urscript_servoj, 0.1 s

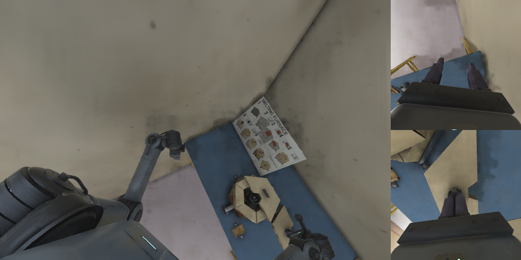R joints 1 -2 34 80 11 -79 82, 350 -454 104, 0 0 -100, 79 -61 0, 8. L joints -8 -9 20 103 -68 -96 -14, 341 251 192, 0 0 -100, 86 50 0, 57. Torso joints 727. Base. Camera 209 35 1018, 34 24 -91, 58 -81 0
servoj([0.0092, -0.0425, 0.5997, 1.4021, 0.1944, -1.3799, 1.4356]) # right
rq_move(234) # right
servoj([-0.1402, -0.1548, 0.3555, 1.7960, -1.1782, -1.6708, -0.2431]) # left
rq_move(101) # left
set_torso([0.727])
set_base([0.000, 0.000, 0.0000])

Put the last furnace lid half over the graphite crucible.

servoj([-0.0285, -0.0347, 0.5570, 1.5680, 0.2319, -1.5238, 1.4381]) # right
rq_move(255) # right
servoj([-0.1404, -0.1532, 0.3531, 1.7953, -1.1777, -1.6695, -0.2409]) # left
set_base([0.000, 0.000, -0.0001])
